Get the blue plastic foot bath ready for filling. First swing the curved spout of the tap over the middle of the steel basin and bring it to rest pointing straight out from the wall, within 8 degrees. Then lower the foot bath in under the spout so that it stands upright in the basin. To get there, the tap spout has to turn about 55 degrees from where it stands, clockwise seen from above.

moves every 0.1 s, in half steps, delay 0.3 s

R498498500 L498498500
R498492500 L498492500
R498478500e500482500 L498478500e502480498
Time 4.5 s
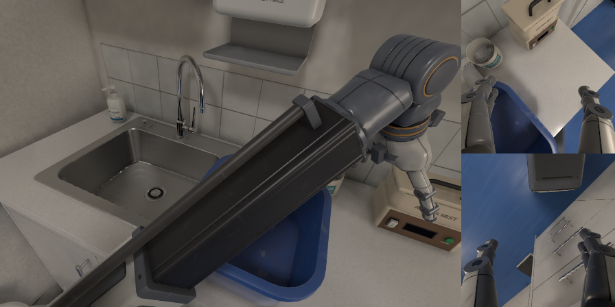C535 R555644228500600499462501593126t500425646i512574647m488574647e534592220 L580567331545588518538500408126t500575645i512426647m488426647e535530312

R498462500e500464500 L498460500e500464500
R500450500e500454500 L498448498e502452500
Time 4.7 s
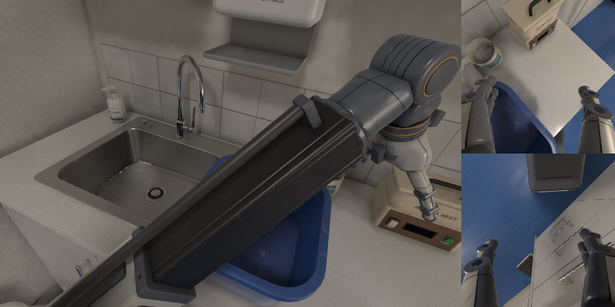C535 R555644228500600499462501593126t500425646i512574647m488574647e534592220 L580567331545588518538500408126t500575645i512426647m488426647e535530312

R498452500e500456500 L498452498e500454500
R498454500e500458500 L498454500e500456500
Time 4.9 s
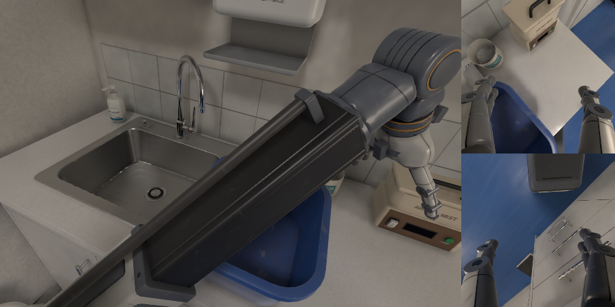C535 R555639228500600499462501593126t500425646i512574647m488574647e534588220 L580563331545588518538500408126t500575645i512426647m488426647e535526312

R498458500e500460500 L498458500e498460500
R500464500e500466500 L498464500e500466502
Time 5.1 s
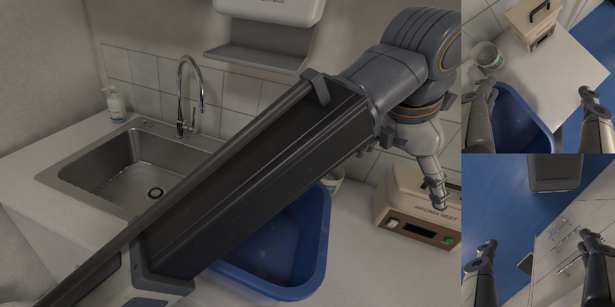C535 R555634228500600499462501593126t500425646i512574647m488574647e534583220 L580558331545588518538500408126t500575645i512426647m488426647e535521312

R498478500e498476500 L498478500e498478500
L498490500
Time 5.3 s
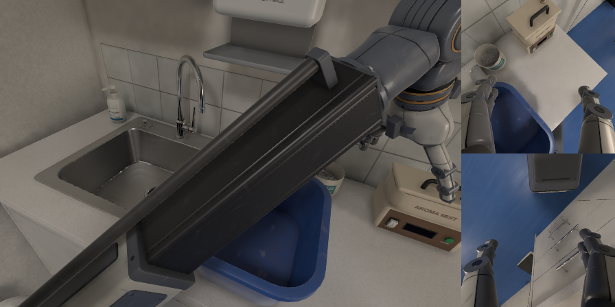C535 R555631228500600499462501593126t500425646i512574647m488574647e534581220 L580555331545588518538500408126t500575645i512426647m488426647e535519312

hold
hold
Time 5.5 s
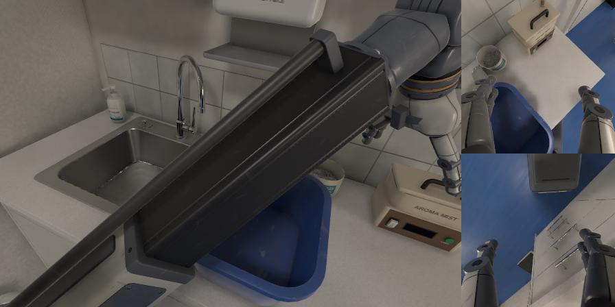C535 R555628228500600499462501593126t500425646i512574647m488574647e534577220 L580551331545588518538500408126t500575645i512426647m488426647e535515312

hold
L496496499t500499500i500501500m500501500
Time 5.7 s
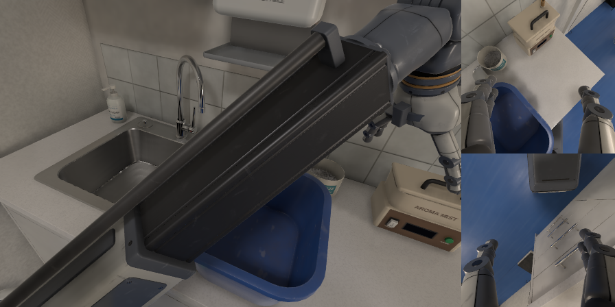C535 R555628228500600499462501593126t500425646i512574647m488574647e533576220 L580551331545588518538500408126t500575645i512426647m488426647e535514312

L491498504502498498500t500491500i500509500m500509500
L481502512503494497500t500488500i500512500m500512500
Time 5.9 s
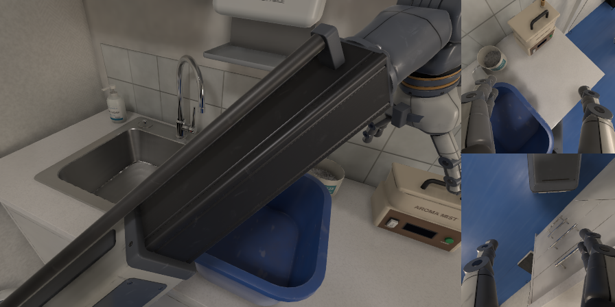C535 R555628228500600499462501593126t500425646i512574647m488574647e533576220 L580551331545588518538500408126t500575645i512426647m488426647e535514312

L464504527505488495500t500489500i500511500m500511500
L447508540509484494500t500492500i500511500m500511500
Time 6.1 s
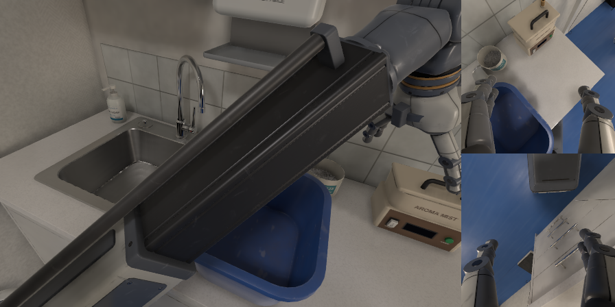C535 R555627228500600499462501593126t500425646i512574647m488574647e534576220 L580551331545588518538500408126t500574646i512427647m488427647e535514312

L428512552512478492500t500493500i500511500m500511500
L415516562514474491500t500494500i500511500m500511500
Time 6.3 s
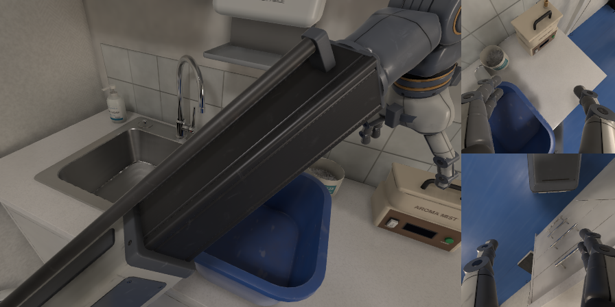C535 R555627228500600499462501593126t500425646i512574647m488574647e534576220 L578552333545587521541500409112t500565646i512436647m488436647e533515312

L413516565514472491500t500494500i500511500m500511500
L412518567516472491500t500493500i500511500m500511500
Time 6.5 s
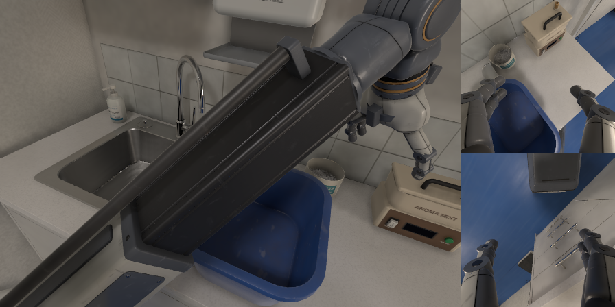C535 R555627228500600499462501593126t500425646i512574647m488574647e534576220 L569553340546584529549503413099t500560646i512444647m488444647e524519313

L412518567516470491500t500493500i500511500m500511500
L412518567517470489500t500492500i500511500m500511500
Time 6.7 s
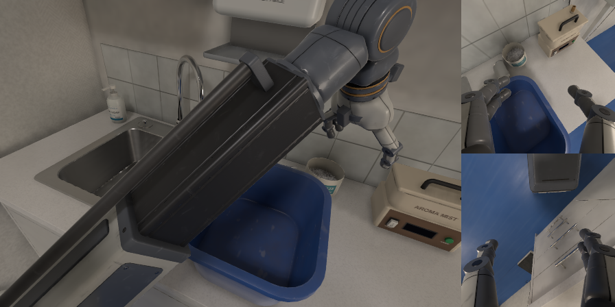C535 R555627228500600499462501593126t500425646i512574647m488574647e534576220 L560555347546580538558506418089t500556646i512450647m488450647e516523315

L412516567517472489500t500492500i500505500m500505500
L412516567516472491500t500491500i500505500m500505500
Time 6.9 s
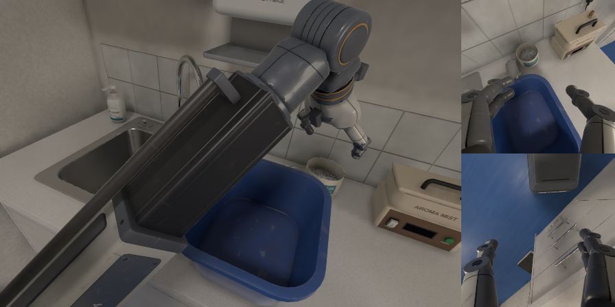C535 R555627228500600499462501593126t500425646i512574647m488574647e534576220 L551558354544577547566508425078t500552646i512457647m488457647e508528316

L412518567516470491500t500491500
R500498498 L412518567515470489500t500501500i500501500m500501500
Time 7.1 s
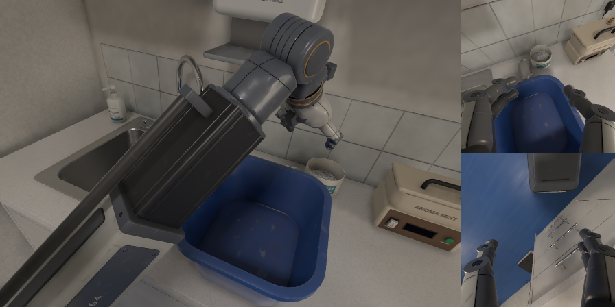C535 R555627228500600499462501593126t500425646i512574647m488574647e534576220 L542559362542572556574509433068t500547646i512462647m488462647e501532317

L412518567515472489500t500495499i500507499m500507499
L414518568516472491500i500501500m500501500
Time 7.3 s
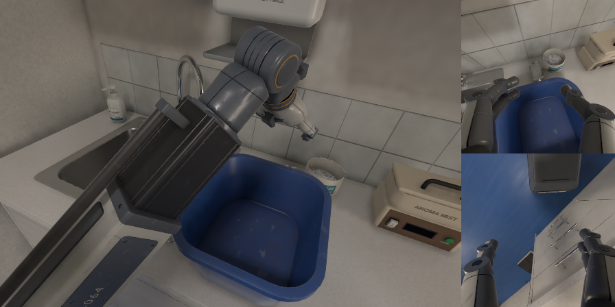C535 R555627228500600499462501593126t500425646i512574647m488574647e534576220 L532561369538567564581510442061t500542646i512463647m488463647e495537318

L414518568516470491500t500493499i500504499m500504499
L412518567516470491500t500497500i500498500m500498500
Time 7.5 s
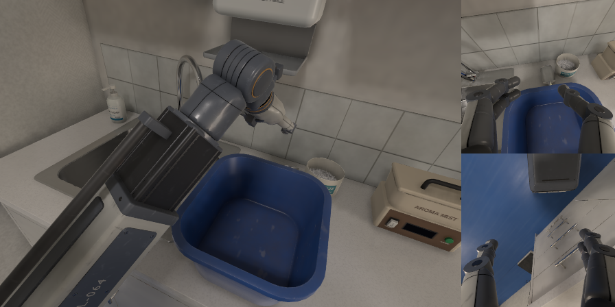C535 R555627228500600499462501593126t500425646i512574647m488574647e534576220 L523563377534562571587509451060t500542646i512464647m488464647e488542321

L412518567517470489500
L414518568517470489500
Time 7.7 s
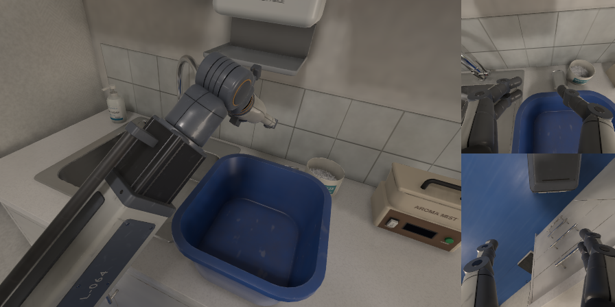C535 R555627228500600499462501593126t500425646i512574647m488574647e534576220 L516565382529558576590509458055t500538645i512467647m488467647e486544322

L416518568516472491500
L417516564514472491500
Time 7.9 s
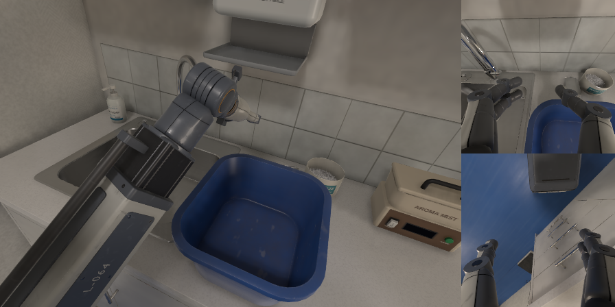C535 R555627228500600499462501593126t500425646i512574647m488574647e534576220 L504568392522551583595507471053t500536645i512466646m488466646e479551325

L427514556512474490500
L441512547512480492500
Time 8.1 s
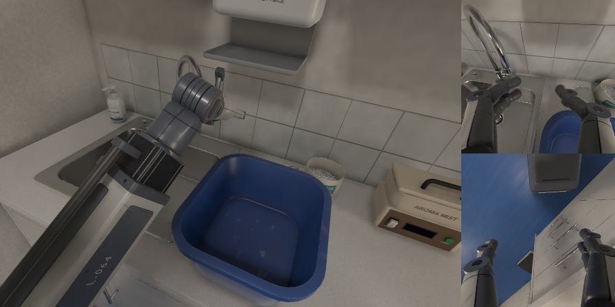C535 R555627228500600499462501593126t500425646i512574647m488574647e534576220 L498569397516547587598505479054t500536645i512465646m488465646e477554327

L458508532509486496500
L474504519505490497500
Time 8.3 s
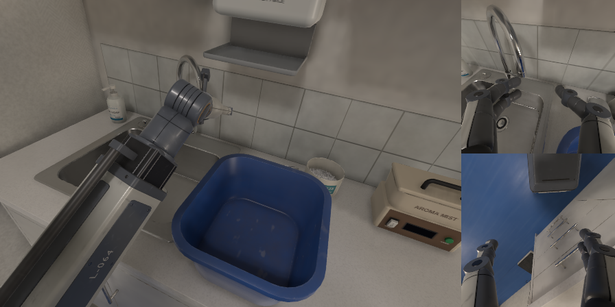C535 R555627228500600499462501593126t500425646i512574647m488574647e534576220 L489571404509543590599503489054t500536645i512465646m488465646e473558330

L486500507
hold
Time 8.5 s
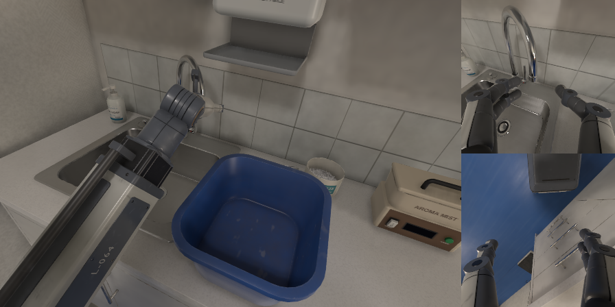C535 R555627228500600499462501593126t500425646i512574647m488574647e534576220 L483572409504539592600500495054t500536645i512465646m488465646e470561333

hold
hold
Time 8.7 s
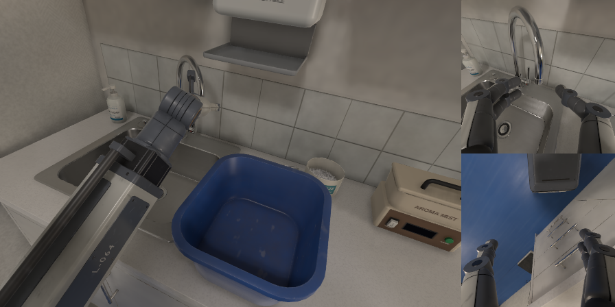C535 R555627228500600499462501593126t500425646i512574647m488574647e534576220 L481573410502538593600499498054t500536645i512465646m488465646e469562335

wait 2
L500496498
hold
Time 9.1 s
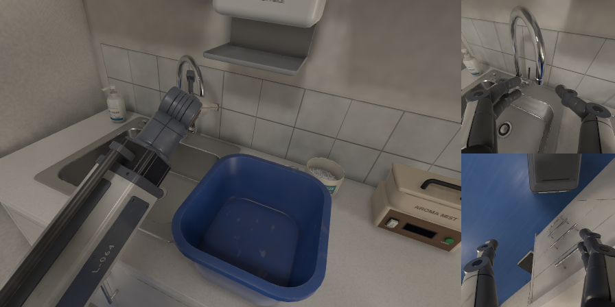C535 R555627228500600499462501593126t500425646i512574647m488574647e534576220 L481573410502538593600500498054t500536645i512465646m488465646e469563335

hold
L498496500
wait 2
L501500506
L501502515
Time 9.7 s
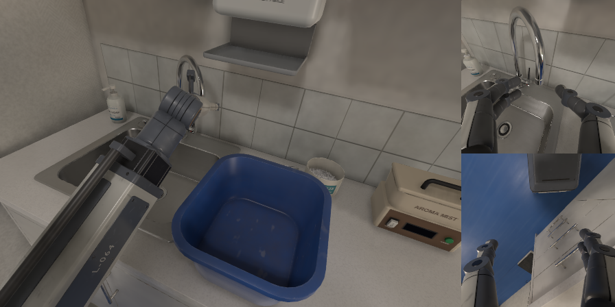C535 R555627228500600499462501593126t500425646i512574647m488574647e534576220 L481572410502538593600500498054t500536645i512465646m488465646e469562335

L502508531
L503510546t500496500i500504500m500504500
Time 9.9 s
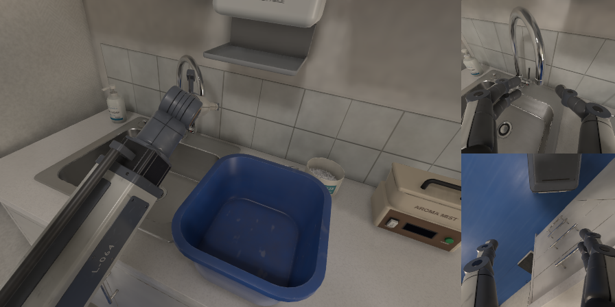C535 R555627228500600499462501593126t500425646i512574647m488574647e534576220 L481572411502538593600500498054t500536645i512465646m488465646e469562335

L501514553t500488500i500512500m500512500
L501516553t500488500
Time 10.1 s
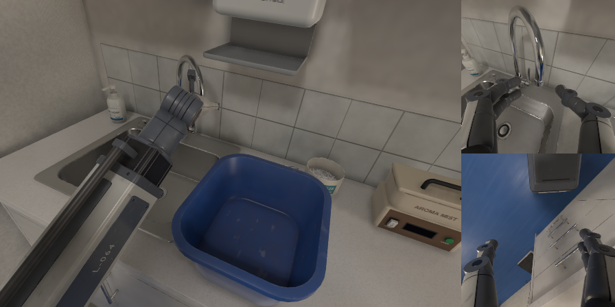C535 R555627228500600499462501593126t500425646i512574647m488574647e534576220 L481573413502538593600500498054t500536645i512465646m488465646e470562336

L502516549t500488500i500512500m500512500
L501514543t500499500i500501500m500501500
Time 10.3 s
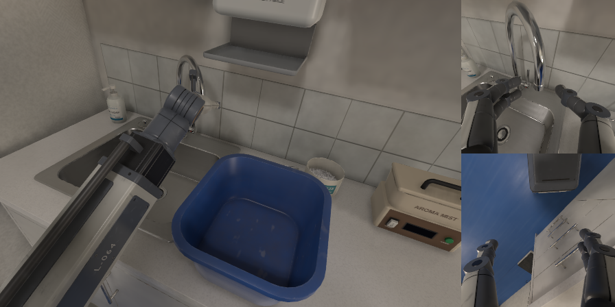C535 R555627228500600499462501593126t500425646i512574647m488574647e534576220 L481575420502538593600500498047t500532645i512469647m488469647e470564343

L500508529t500495499i500504499m500504499
L499504516t500495500i500505500m500505500
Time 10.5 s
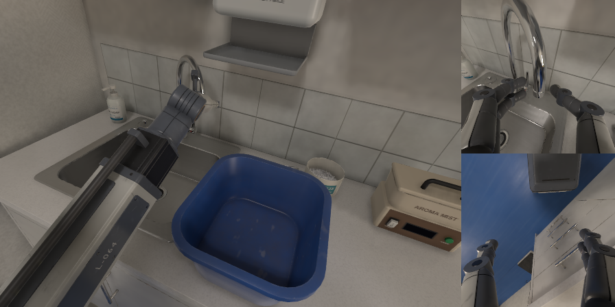C535 R555627228500600499462501593126t500425646i512574647m488574647e534576220 L482577425502538593600500498031t500524645i512476647m488476647e471565348

L499500506t500495500i500505500m500505500
Lt500501500i500504500m500504500
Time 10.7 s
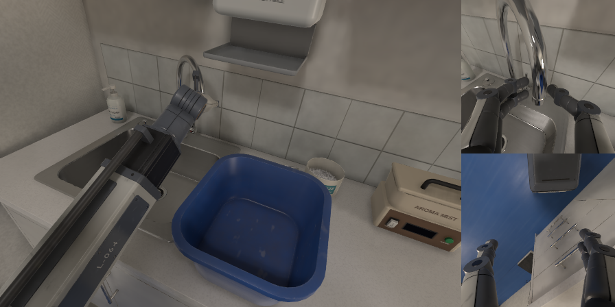C535 R555627228500600499462501593126t500425646i512574647m488574647e534576220 L482578429502538593600500498029t500524645i512477646m488477646e471566352

Lt500498499i500500499m500500499
Lt500494498i500502499m500502499
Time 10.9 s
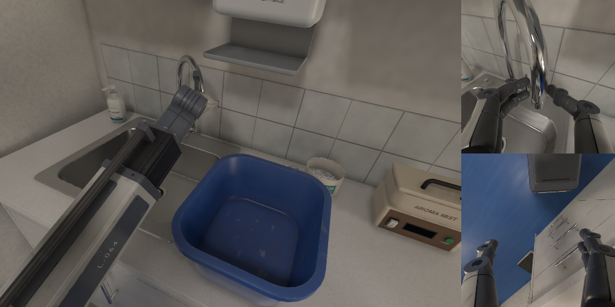C535 R555627228500600499462501593126t500425646i512574647m488574647e534576220 L482579430502538593600500498023t500520645i512480646m488480646e471566352

Lt500488496i500506498m500506498
Li500507498m500507498
Lm500508498
